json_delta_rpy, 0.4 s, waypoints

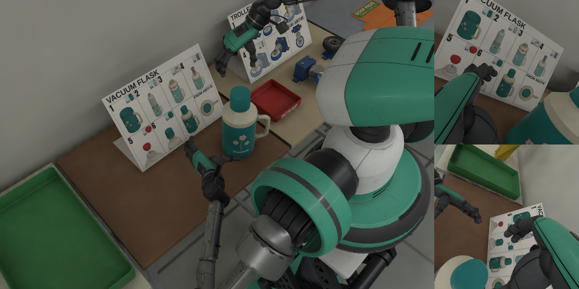R 466 -97 382, -1 0 -100, 39 92 0, 84, tips 15 -3 124, 24 96 125, 6 96 126, -10 40 66, -21 39 60. L 415 47 169, 28 -89 -36, -95 -30 -1, 96, tips 15 36 106, 21 -130 107, 4 -131 108, -13 -130 104, -31 -124 84. Base. Camera -136 557 1130, 45 -42 -78, -70 -72 -2

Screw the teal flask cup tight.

{"done": true}
